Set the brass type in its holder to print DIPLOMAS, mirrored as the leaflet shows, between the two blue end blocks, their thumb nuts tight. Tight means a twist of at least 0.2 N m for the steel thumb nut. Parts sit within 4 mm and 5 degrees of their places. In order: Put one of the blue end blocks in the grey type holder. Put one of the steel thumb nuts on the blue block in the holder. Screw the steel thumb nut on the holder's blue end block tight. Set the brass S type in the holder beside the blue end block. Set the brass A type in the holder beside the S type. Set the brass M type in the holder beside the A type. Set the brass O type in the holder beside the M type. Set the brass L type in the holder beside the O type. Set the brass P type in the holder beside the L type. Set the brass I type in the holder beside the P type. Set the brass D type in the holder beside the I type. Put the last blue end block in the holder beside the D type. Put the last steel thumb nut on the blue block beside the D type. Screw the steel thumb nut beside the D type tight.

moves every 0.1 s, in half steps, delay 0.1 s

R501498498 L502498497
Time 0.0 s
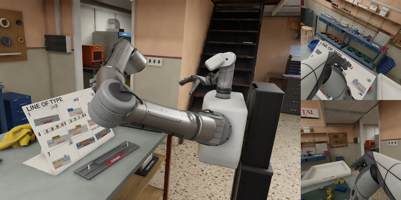C516 R564580610424565491459464584104t509490633i525612635m507613635r489613631e650634604 L449553504483557581595489528104t509510633i525388635m506387635r489387631e474545388

R502496497 L502496497
R502488497e500490500 L501488498e500492500
R502478497e500480500 L501478498e499480502
R501470498e498472499 L502470497e500470500
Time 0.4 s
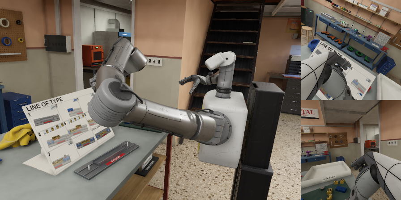C516 R564577610424565491459464584104t509490633i525612635m507613635r489613631e650632604 L449551504483557581595489528104t509510633i525388635m506387635r489387631e474543388

R501462498e498464499 L502462497e500464500
R502452497e499454502 L502454497e499458502
R502444497e500446507 L501446498e499452502
R501444498e500444507 L501444498e501452503
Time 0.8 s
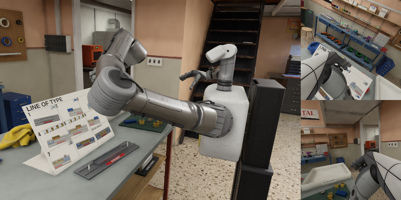C516 R564568610424565491459464584104t509490633i525612635m507613635r489613631e650622605 L449542504483557581595489528104t509510633i525388635m506387635r489387631e474534388

R501448498e501448505 L502448497e499454502
R502454497e500454500 L502454497e500456500
R502454497e500458500 L502456497e500456500
R502454497e499456502 L502454497e500458500
